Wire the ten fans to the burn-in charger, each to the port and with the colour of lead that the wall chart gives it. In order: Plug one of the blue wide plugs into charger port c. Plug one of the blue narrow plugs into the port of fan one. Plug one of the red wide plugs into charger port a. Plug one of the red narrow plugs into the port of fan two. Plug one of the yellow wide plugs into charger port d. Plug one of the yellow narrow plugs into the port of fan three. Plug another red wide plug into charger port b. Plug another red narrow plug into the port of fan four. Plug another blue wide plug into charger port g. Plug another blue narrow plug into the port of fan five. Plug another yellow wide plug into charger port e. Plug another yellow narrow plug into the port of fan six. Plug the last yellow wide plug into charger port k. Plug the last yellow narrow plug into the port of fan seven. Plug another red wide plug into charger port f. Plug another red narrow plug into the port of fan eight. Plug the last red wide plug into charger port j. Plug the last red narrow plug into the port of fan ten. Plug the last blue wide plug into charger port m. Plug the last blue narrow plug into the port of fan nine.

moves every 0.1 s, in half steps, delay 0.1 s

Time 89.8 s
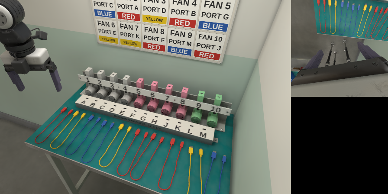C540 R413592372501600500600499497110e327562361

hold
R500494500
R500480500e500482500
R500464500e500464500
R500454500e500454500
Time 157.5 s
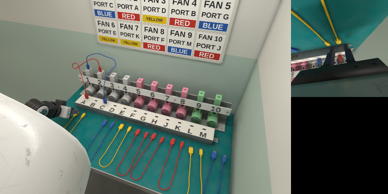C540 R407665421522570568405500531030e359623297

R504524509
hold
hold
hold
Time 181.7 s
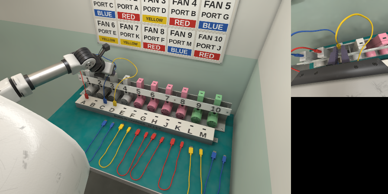C540 R454629452526570566593500463012e375594349

R498502499
R499500497
hold
hold
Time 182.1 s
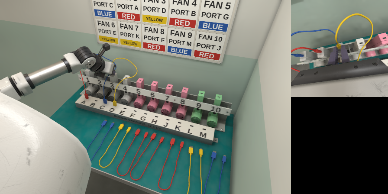C540 R454629452526571565593500463012e375593349

R498500499500500500514
hold
hold
hold
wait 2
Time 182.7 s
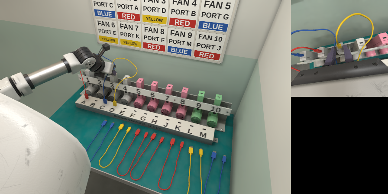C540 R453629451526571565593500463026e375593349

hold
hold
R499484495496500502500
R496466491491500504500e503474507
R494434487481500507500
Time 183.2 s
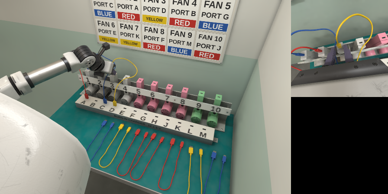C540 R453626451525573563593501463026e375590349

R494412487469500512500
R499394495459498517500
R503398495452496517500
R506420478452486510500
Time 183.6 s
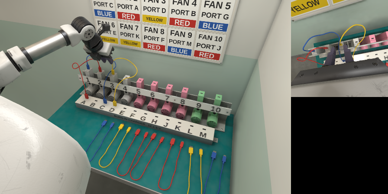C540 R453607449516589543593500465026e385572357

R504450451455470505503
R498482415463452499500
R493504388468440495500
R489516372472434497500
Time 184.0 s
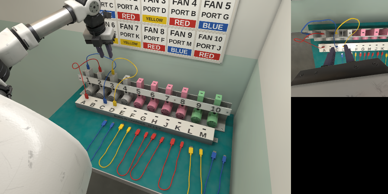C540 R453601433508598520600493494029e388564357

R491518370473432498500
R494520372475432499500
R499524380478428498500
R512534400488422493500
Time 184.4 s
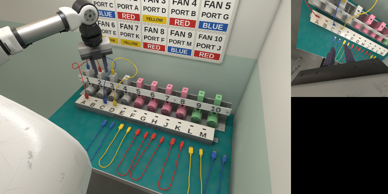C540 R452604411504600508593494536029e382561350

R530548424499414486500
R547560449510406476500
R556566466514400469500e474512477
R561568474516400463500
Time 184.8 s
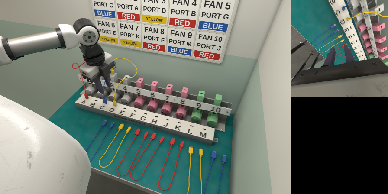C540 R460616396512598516546481587029e375560341

R561566477514404457500
R561564477510410452500
R559562477508414449500e485566509
R559562477504414444500e485610521
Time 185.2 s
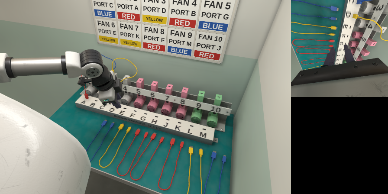C540 R472629392525590535477470593029e372565341

R561562477503414438500e491640527
R556566478502418440500
R546570482503426445500
R529576492506438459500e525630517
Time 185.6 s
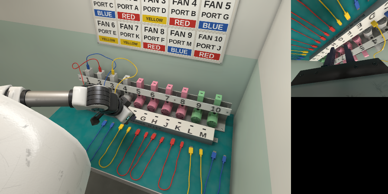C540 R482642387534577553423490563029e373594346

R510580499510450476500e529606513
R502566501512464488500
R499546502509476494500
R499524502505488496500
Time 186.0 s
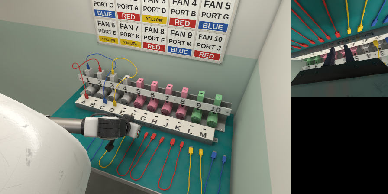C540 R484656387527570567408498540029e378612348

R497510501503496499500
hold
hold
hold
R503514507
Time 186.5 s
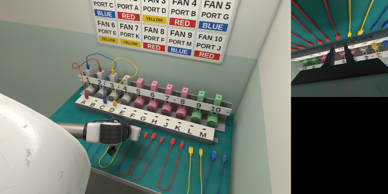C540 R484657387526569568408497538029e378613348

R506530513498500499500
R507546519497500498500
R508550521
R507540516497500501500
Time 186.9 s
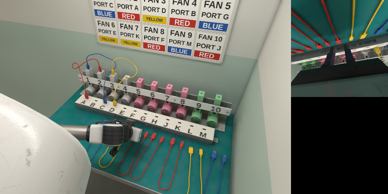C540 R485665390526570567407499538029e379617347

R505522510
R502510504
hold
hold
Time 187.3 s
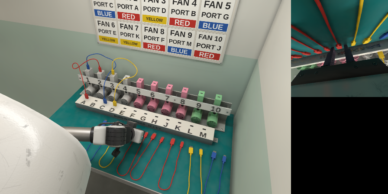C540 R486668392526570566408499538029e380619348

R500498500500500500471
hold
R500500500
hold
hold
